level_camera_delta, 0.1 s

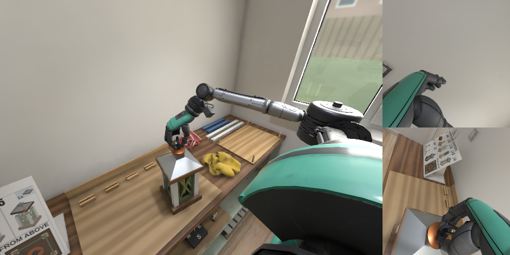R -49 350 473, 0 100 0, -98 0 -20, 13, tips 15 31 124, 24 59 125, 6 60 125, -10 41 61, -21 40 55. L -532 11 38, 55 -2 84, 83 9 -55, 96, tips 15 12 123, 21 -106 124, 4 -106 125, -13 -107 122, -28 -104 102. Base. Head -44 30. Camera 656, 0 50 87, 100 -1 0

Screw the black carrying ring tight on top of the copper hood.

R499499500500547500487t503518494i498492497m500491496r500500497l500500498 L500500500500500500500 B500500500 E501500
